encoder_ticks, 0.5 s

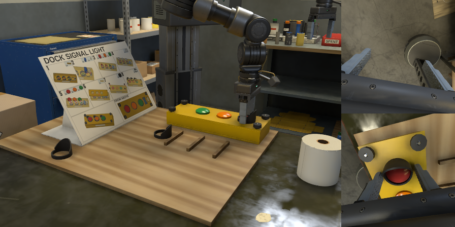R joints 81 9 -107 77 -69 -5 125, 541 -97 76, 1 0 -100, 54 -84 0, 68. L joints -18 119 4 136 -59 8 144, 321 463 284, 0 0 -100, 0 -100 0, 110. Torso joints 830. Base. Camera 1330 -778 458, -84 42 -34, 45 89 0
2966,2156,826,2926,1260,1989,3474,68,1843,3406,2091,3596,1378,2140,3687,110,830,0,0,2048

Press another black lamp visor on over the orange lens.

2997,2169,847,2967,1226,2001,3499,66,1844,3405,2090,3597,1378,2139,3687,110,830,0,0,2048
